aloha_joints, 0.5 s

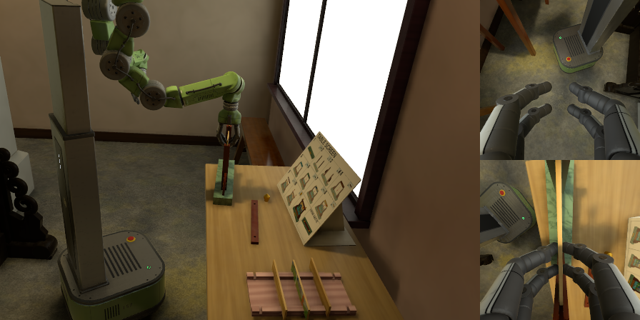R joints 21 -23 60 70 129 136 143, 422 -325 207, -1 0 -100, 83 -56 -1, 0, tips 18 -7 146, 18 9 146, -18 8 146, -18 -8 146. L joints 51 15 38 30 130 148 50, 352 464 157, -17 -49 -85, -94 34 -1, 24, tips 19 20 146, 18 -20 147, -18 -20 146, -18 20 147. Torso joints 840. Base. Camera -404 -1558 842, 53 73 -43, 83 -55 8
[0.891, 0.264, 0.670, 0.525, 2.275, 2.591, 0.871, 0.19, 0.019, 0.020, 0.146, 0.018, -0.020, 0.147, -0.018, -0.020, 0.146, -0.018, 0.020, 0.147, 0.360, -0.406, 1.044, 1.215, 2.253, 2.369, 2.490, 0.00, 0.018, -0.007, 0.146, 0.018, 0.009, 0.146, -0.018, 0.008, 0.146, -0.018, -0.008, 0.146, 0.840, 0.000, 0.000, 0.000]

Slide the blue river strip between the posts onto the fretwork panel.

[0.891, 0.264, 0.669, 0.524, 2.275, 2.591, 0.871, 0.19, 0.019, 0.019, 0.147, 0.018, -0.020, 0.147, -0.018, -0.019, 0.146, -0.018, 0.020, 0.147, 0.359, -0.296, 0.754, 1.204, 2.454, 2.049, 2.691, 0.00, 0.018, 0.008, 0.138, 0.018, -0.015, 0.133, -0.018, -0.015, 0.133, -0.018, 0.014, 0.135, 0.840, 0.000, 0.000, 0.000]
